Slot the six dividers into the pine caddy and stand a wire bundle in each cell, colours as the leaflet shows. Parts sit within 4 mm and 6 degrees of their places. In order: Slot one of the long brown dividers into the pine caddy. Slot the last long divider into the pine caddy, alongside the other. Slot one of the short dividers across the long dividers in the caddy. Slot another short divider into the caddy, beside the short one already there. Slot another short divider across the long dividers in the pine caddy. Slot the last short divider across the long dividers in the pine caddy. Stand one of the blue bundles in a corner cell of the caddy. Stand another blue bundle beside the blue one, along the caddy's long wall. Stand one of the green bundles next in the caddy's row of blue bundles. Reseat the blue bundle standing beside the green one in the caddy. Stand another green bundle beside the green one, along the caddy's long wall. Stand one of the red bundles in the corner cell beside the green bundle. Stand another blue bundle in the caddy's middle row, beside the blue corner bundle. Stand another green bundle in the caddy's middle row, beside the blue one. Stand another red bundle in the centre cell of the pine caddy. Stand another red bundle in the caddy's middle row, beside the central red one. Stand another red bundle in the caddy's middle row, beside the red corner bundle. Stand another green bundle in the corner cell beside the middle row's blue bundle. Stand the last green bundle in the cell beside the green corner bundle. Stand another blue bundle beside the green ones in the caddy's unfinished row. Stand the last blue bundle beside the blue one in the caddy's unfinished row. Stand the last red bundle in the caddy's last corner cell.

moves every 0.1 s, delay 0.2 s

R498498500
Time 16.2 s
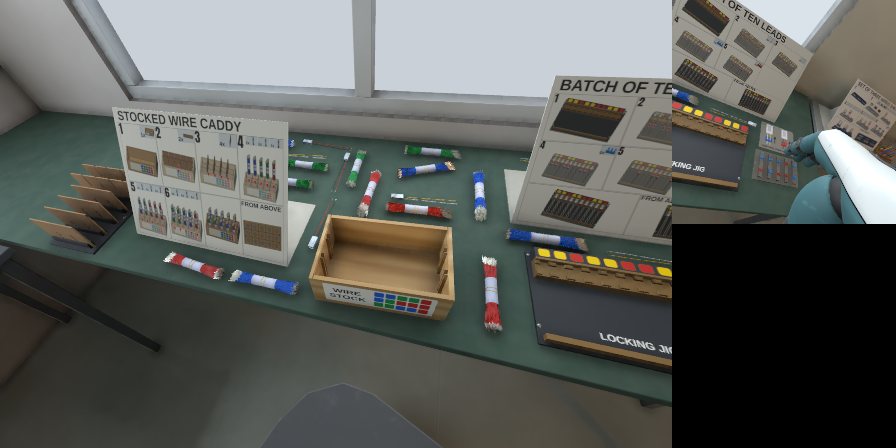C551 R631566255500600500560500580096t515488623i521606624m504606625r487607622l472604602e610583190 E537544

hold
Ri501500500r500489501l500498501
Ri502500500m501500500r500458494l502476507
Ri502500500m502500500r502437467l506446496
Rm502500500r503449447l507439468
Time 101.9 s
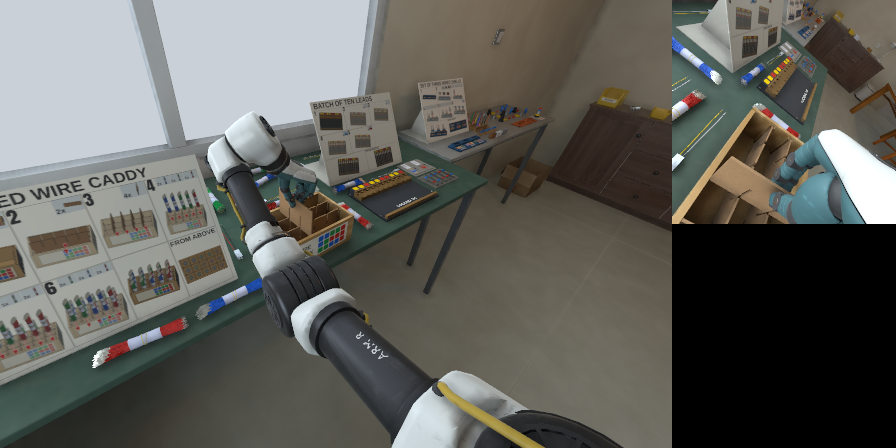C539 R484606400501600501576499565000t516540624i524551625m509552625r490540561l479537555e495590316 E460532

R500523499
R500526499
R500527498
R500523498
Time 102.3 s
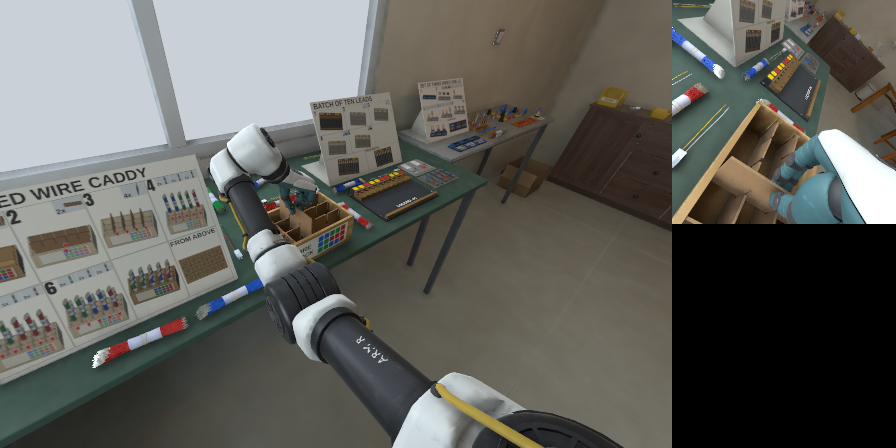C539 R484616400501600500576499565000t516540624i524551625m509552625r490540561l479537555e496594315 E460532

R500517498
R500511498
R500505499
R500501499
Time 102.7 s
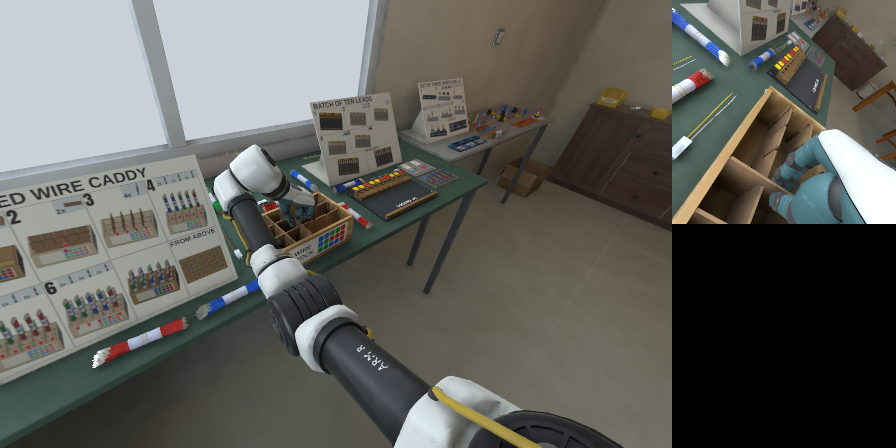C539 R484623400501600500576499565000t516540624i524551625m509552625r490540561l479537555e497598313 E460532

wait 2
Rt501517493i498491496m498492496
Rt499500500i500499500m500499500
Rt500498500i500502500m500502500
Rt500496500i500505500m500504500
Rt500495499i500510500m501508499r500500501l500500501
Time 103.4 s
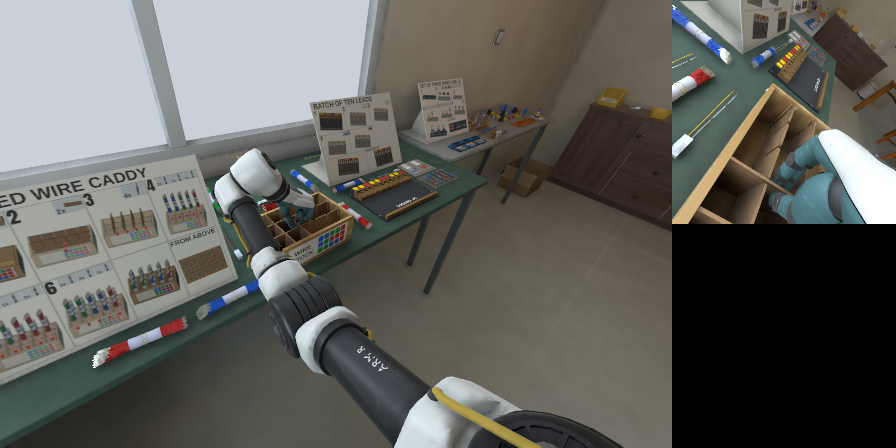C539 R484623400501600501576499565000t516538625i524552626m509553625r490540561l479537555e497598313 E460532

Rt500495500i500507500m499507500r500500502l500501503
Rt499498500i500504500m498504500
Rr500500502l501501503
Rm498499500r500500502
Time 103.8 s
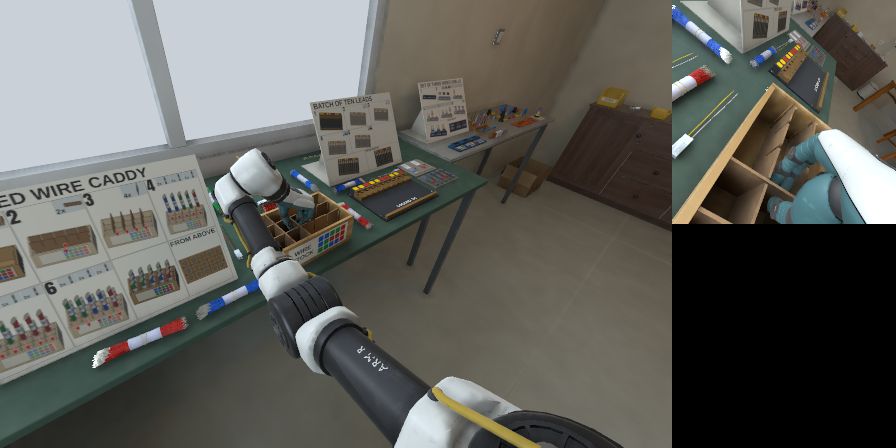C539 R484623400501600501576499565013t516533624i524560625m508561625r490540563l478538557e497598313 E460532

Rt500501500r500500502
Rr500500502l500501501
hold
Rl500500501
R500496498t500495500i500505500m500506500
R500487498
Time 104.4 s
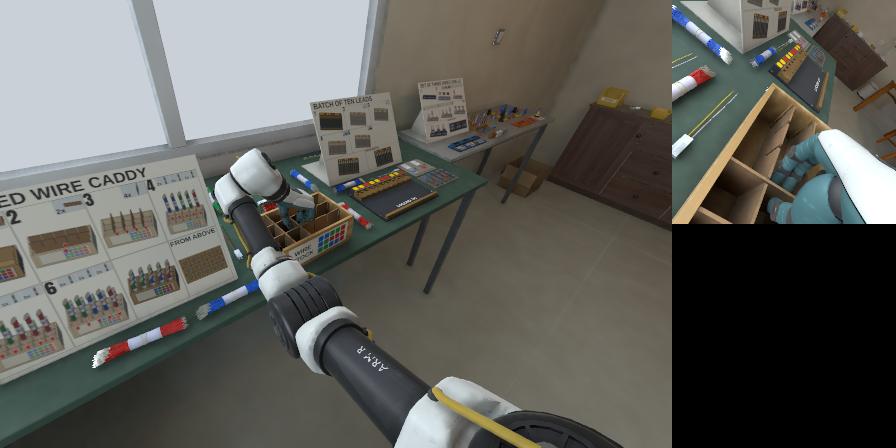C539 R484623400501600501576499565011t515534624i524560625m506560625r490540566l479539559e497598313 E460532

R499477499
R498469499500497500500t500498500
R495467498499493500500
R489469496499488500500
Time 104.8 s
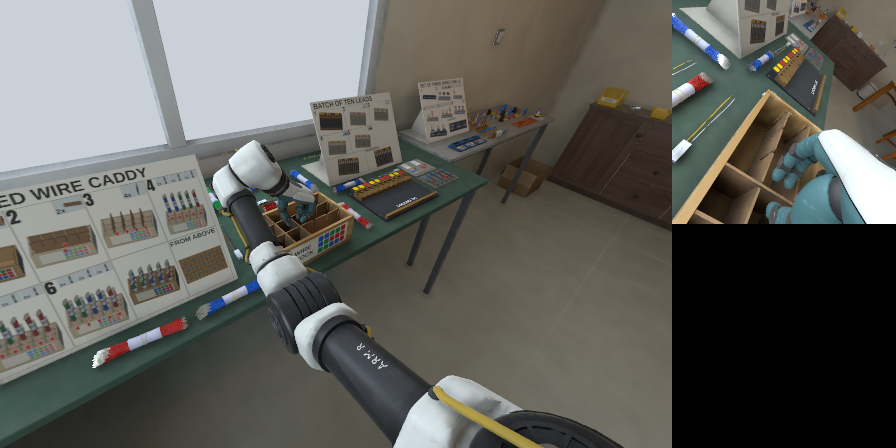C539 R483615400501600500574499567021t515529624i524565625m506566625r490540566l479539560e496595314 E460532

R483474495499483501500
R480478494499481501500
R480479494499481501500
R481481493500482500500
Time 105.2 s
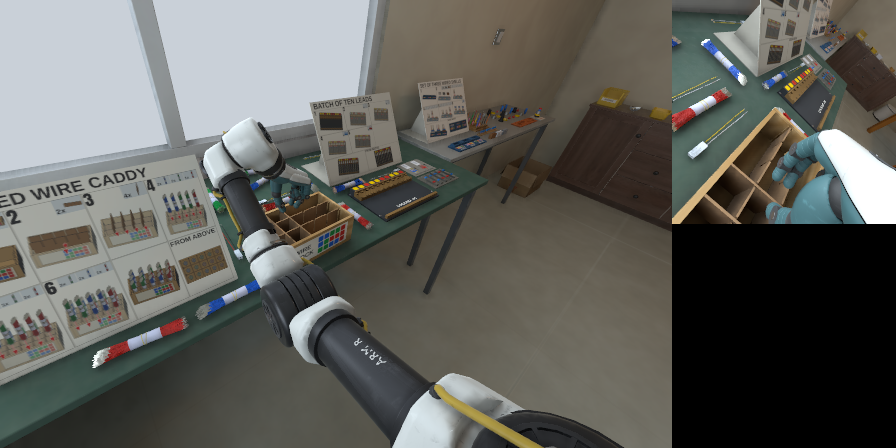C539 R477606399500600499559501580022t515529624i524565625m506566625r490540566l479539560e494593314 E460532

R484484494501484500500
R488487495501488500500
R491490496500491500500
R494493497500495500500
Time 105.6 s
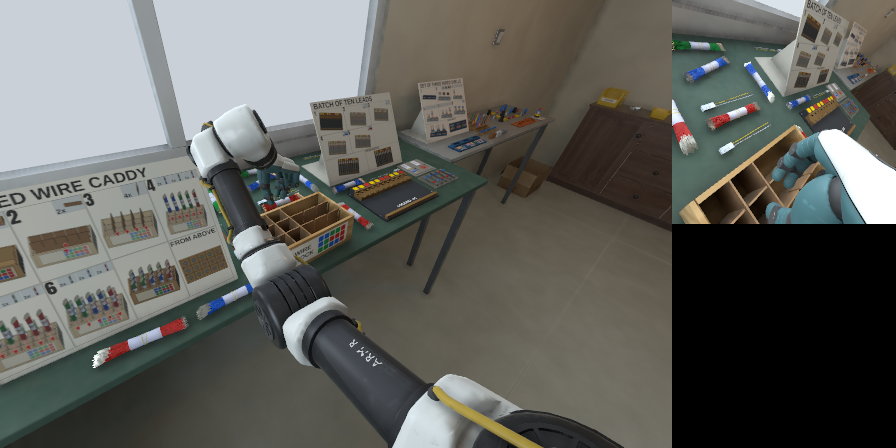C539 R471600397501600499540500592022t515529624i524565625m506566625r490540566l479539560e492592313 E460532

hold
hold
hold
B497500503
B489501514
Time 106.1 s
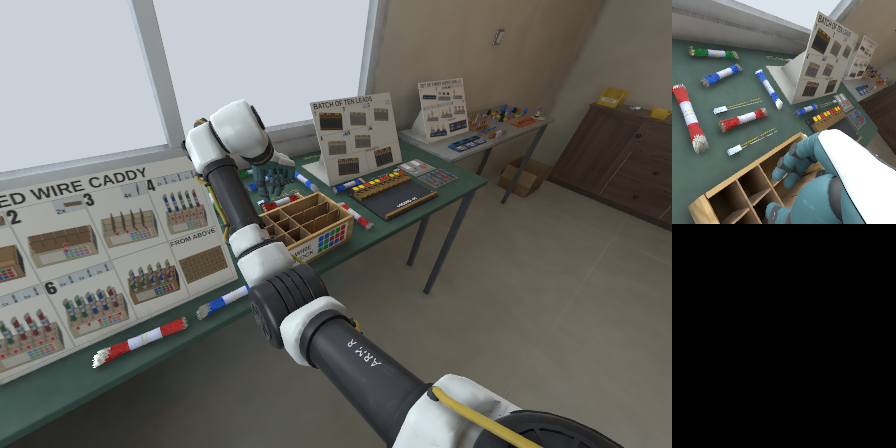C539 R469598397501600499536500593022t515529624i524565625m506566625r490540566l479539560e491592313 E460532

B478503528
R501496495 B466504542
B456505553
B448505564
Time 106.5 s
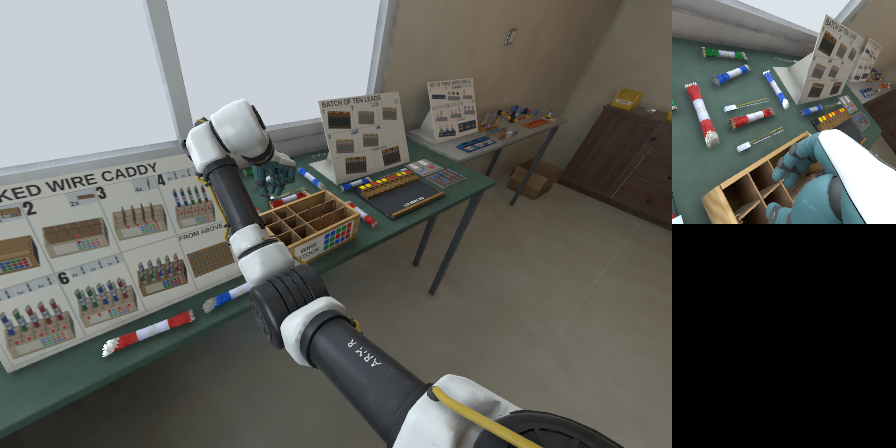C539 R470598396501600499536500593022t515529624i524565625m506566625r490540566l479539560e492592311 E460532

B444505570
B442505572
B441505572
B444505569
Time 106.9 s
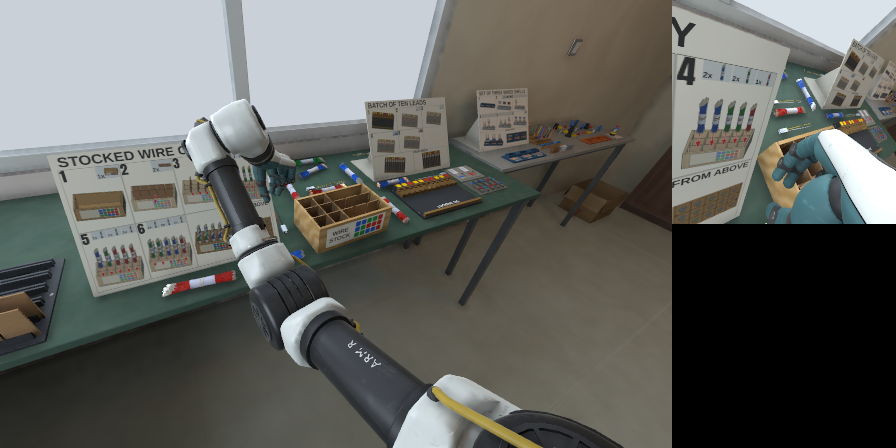C539 R470598397501600499536500593022t515529624i524565625m506566625r490540566l479539560e492592313 E460532

B449504563
B459504552
B468503540
B479502526
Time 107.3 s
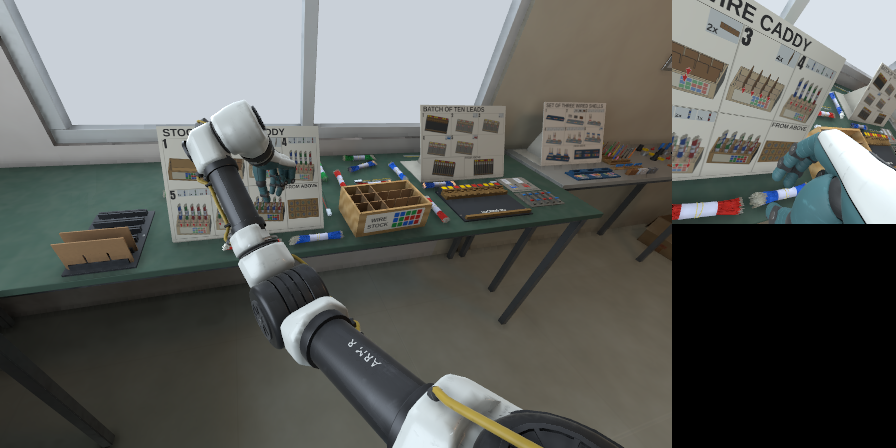C538 R469598398501600500536500593022t515529624i524565625m506566625r490540566l479539560e490592313 E460532

B491501512
B502497509
B509489519
B516481534
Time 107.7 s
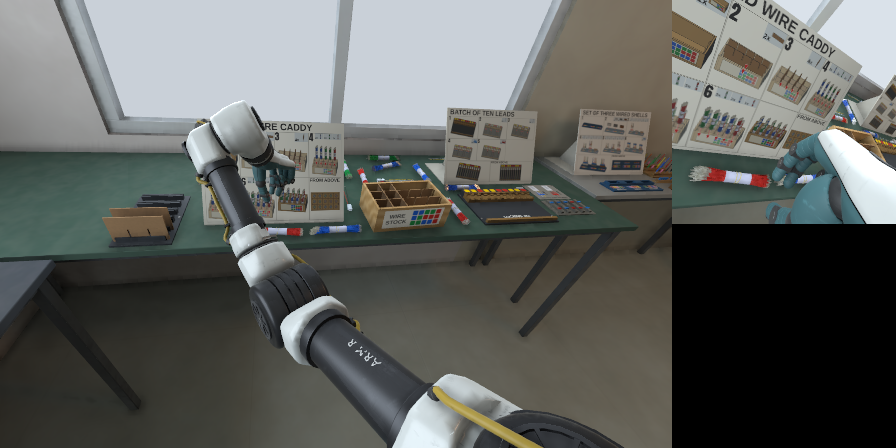C538 R469598398501600500536500593022t515529624i524565625m506566625r490540566l479539560e490592315 E460532

B522474546
B527469557
B531465566
B533462572
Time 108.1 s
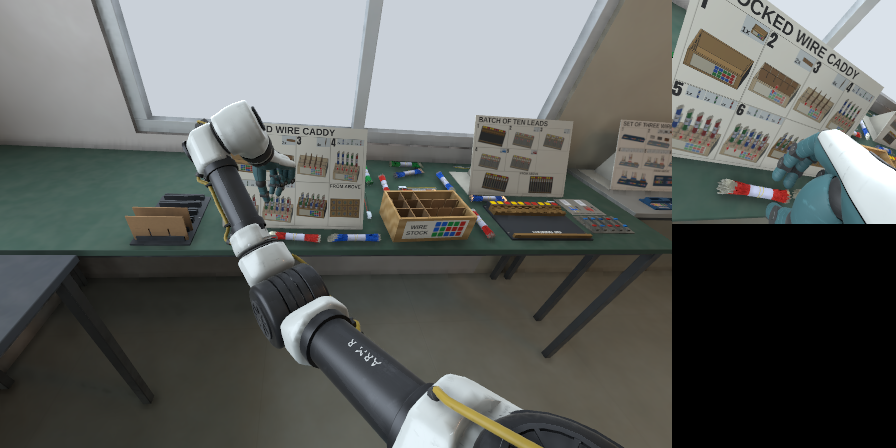C538 R469599398501600499536500593022t515529624i524565625m506566625r490540566l479539560e491592314 E460532

R499498498 B534461573
B533462572
B531464567
B527469558
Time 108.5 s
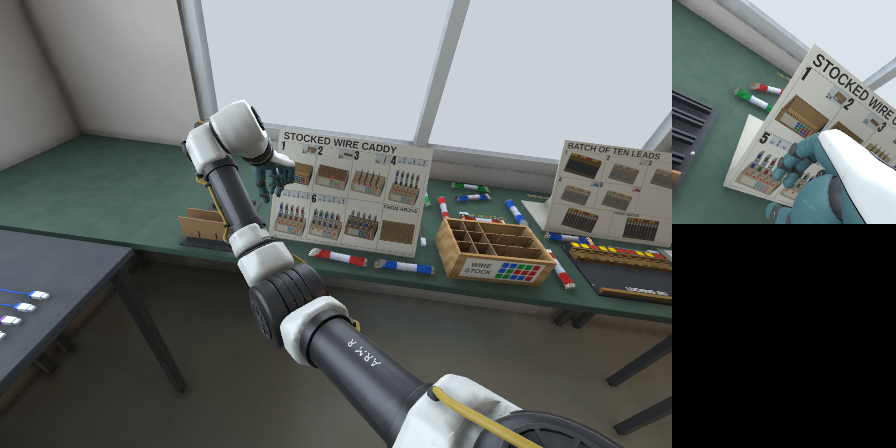C539 R469599397501600499536500593022t515529624i524565625m506566625r490540566l479539560e490592313 E460532

B522474548
B516481536
B509489521
hold
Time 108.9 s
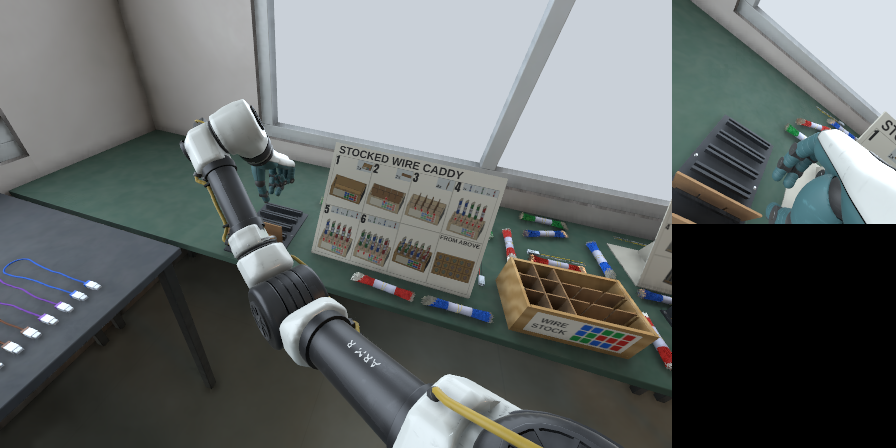C539 R469599396501600499536500593022t515529624i524565625m506566625r490540566l479539560e490592312 E460532

hold
hold
hold
hold
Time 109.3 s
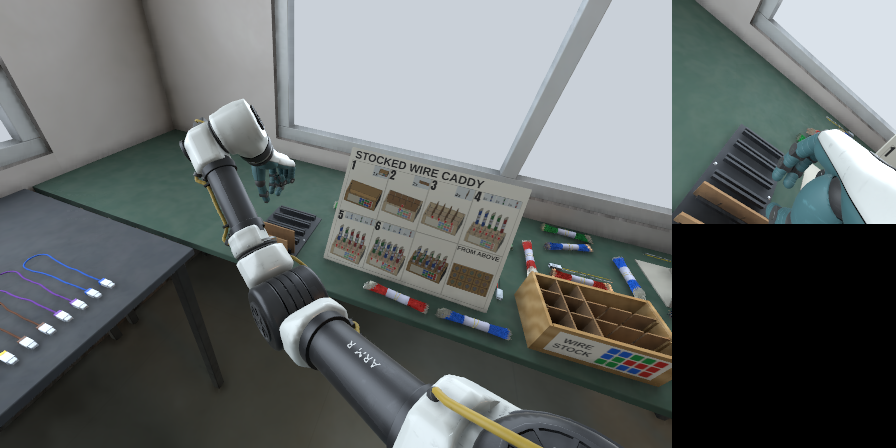C539 R469598396501600500536500593022t515529624i524565625m506566625r490540566l479539560e491592313 E460532

hold
hold
hold
hold
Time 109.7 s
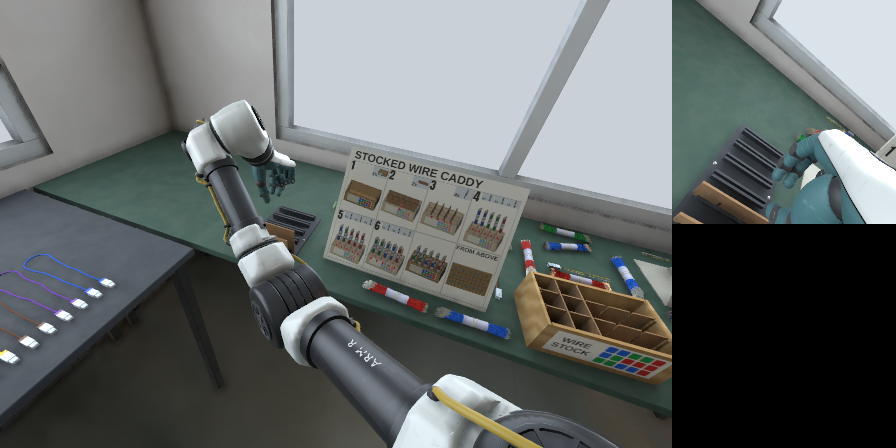C539 R469599397501600499536500593022t515529624i524565625m506566625r490540566l479539560e491592313 E460532

hold
R499509498t500504500i500496500m500497500
R498520498t500504499i500498499m500498499
R497532497500499500500t501513496i499494498m500494498r500500498l500501498
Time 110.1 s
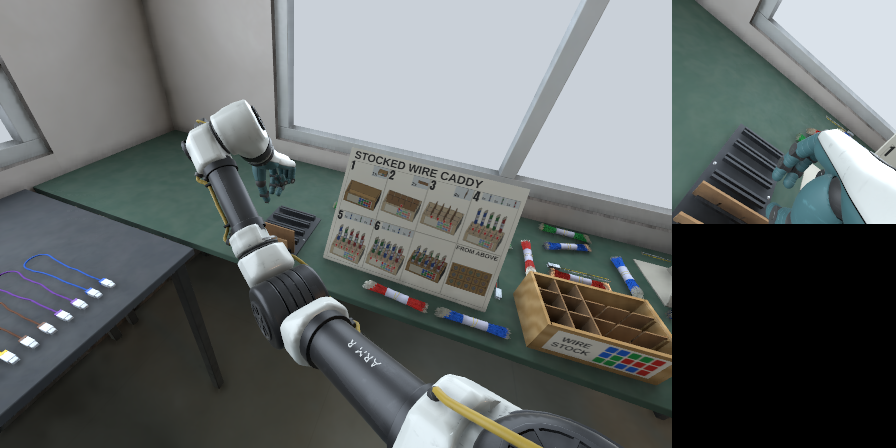C539 R469599397501600499536500593022t515529624i524565625m506566625r490540566l479539560e491593313 E460532

R497538497501499501500t500502500i500499500m500499500r499500500l500500499
R498540497t501508498i499495499m500496499r500500498l500500498
R498534498t502513495i499492498m499494497r500500497l500500497
R499525498t500499500i500501500m500500501r500500501l500500501
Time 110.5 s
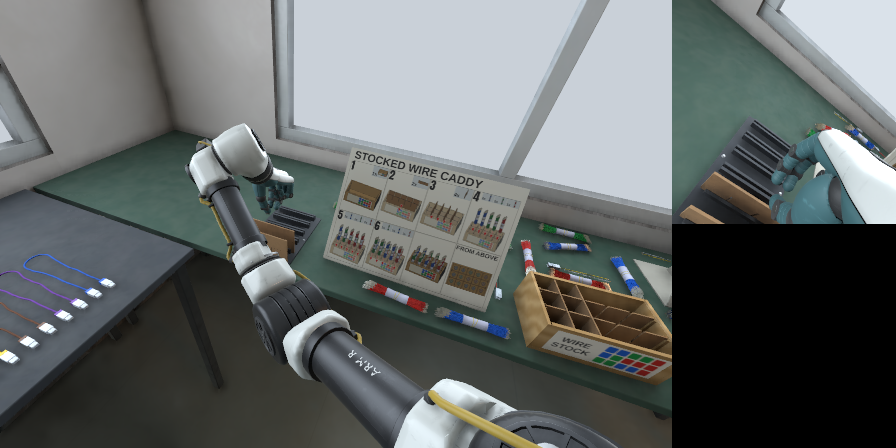C539 R468613396500600500535500594010t515536623i524561625m506562624r490540565l479539559e493601309 E460532

R500517498t500501500i500500501m500499500r500501500l501500500
R500511498t499490504i500503501m500504502r500500503l500500502
Rt500498501i500499500m500501500r500500499l500500499
Rt499492503i501503501m500502502r500500502l500500502
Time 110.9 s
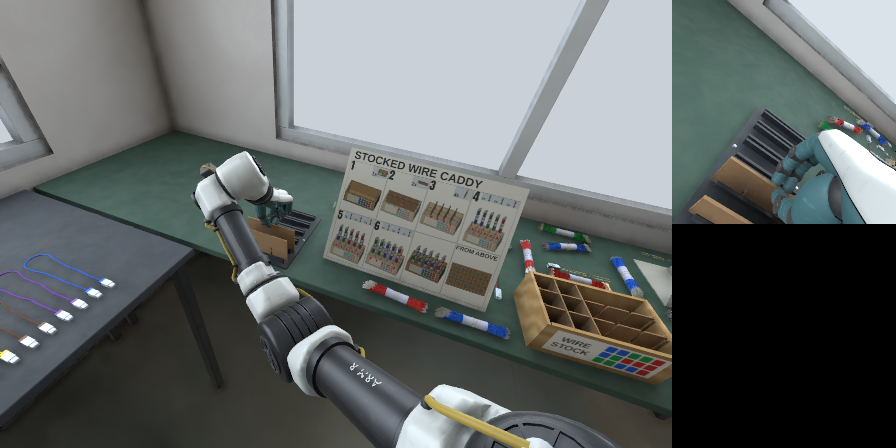C539 R468623396500600500535500594003t516541622i523559625m506559624r490540564l479539558e495605307 E460532

Rr500500501
hold
hold
Rt500506500i500495500m500495500
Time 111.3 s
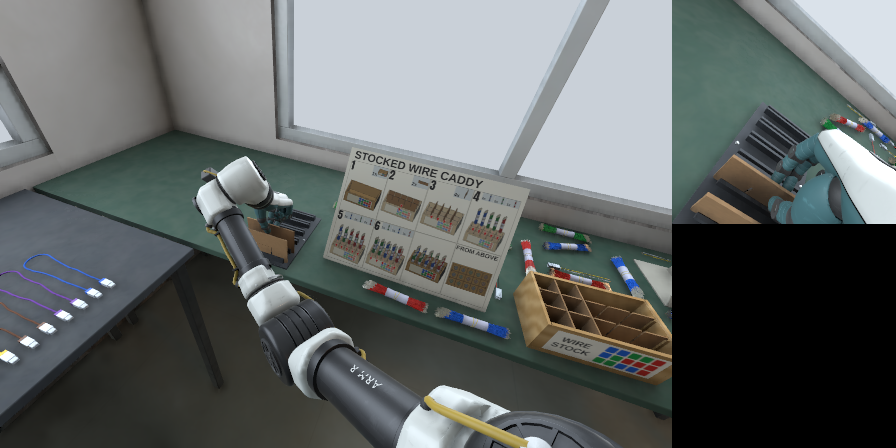C539 R468624396500600500535500594013t515533625i524561625m506561626r490540566l479539560e495605307 E460532

Rt500507500m500494500
Rt500507500i500494500m500494500
Rt500506500i500494500m500494500
Rt500505500i500494500m500494500
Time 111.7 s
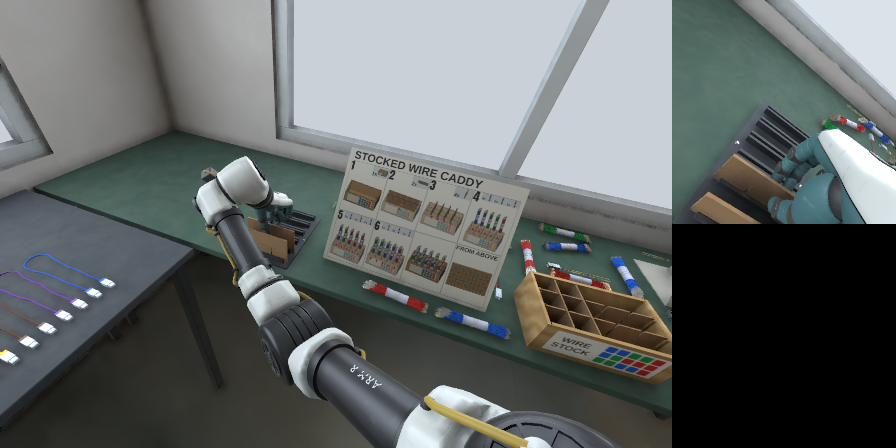C539 R468624396500600500535500594004t515538625i524557626m506557626r490540566l479539560e495605307 E460532

Rt501512496i498495498m500495497r500500499l500500499
Rt503524489i497491495m499491493r500500497l500500497
Rt505535481i496486492m499486490l501500497
Rt505532483r500500497
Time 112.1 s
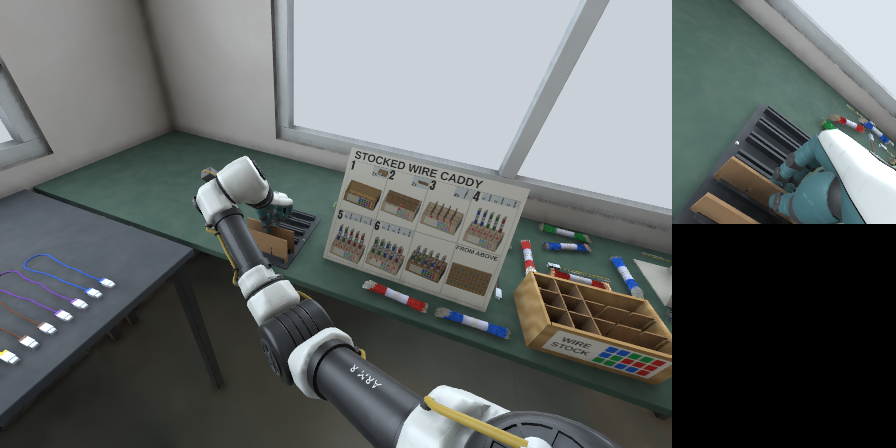C539 R468624396500600500535500594000t515540625i524554626m506554626r490540566l479539559e495605307 E460532

Rt505531484i496484493m501484492r500500497l501501497
Rl501499497
Rm504485492
Ri500485493m504484491
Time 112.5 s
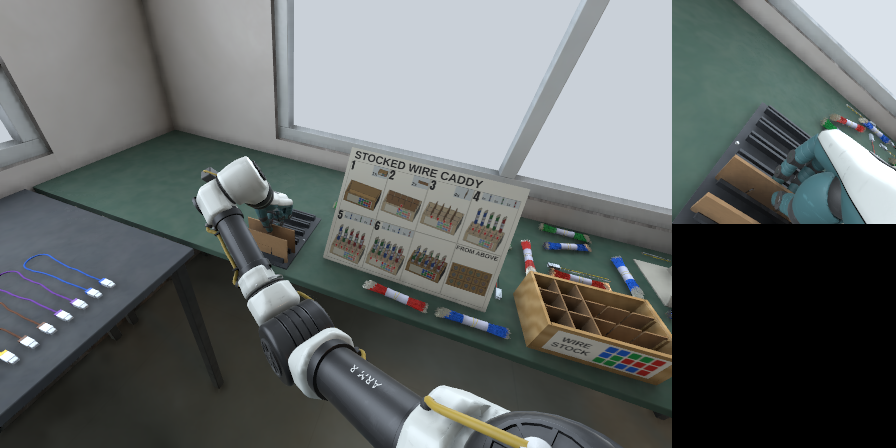C539 R468624396500600500535500594000t513542624i520554625m501554625r490540561l479540555e495605307 E460532

Rm502484491
Rt504531484
hold
hold
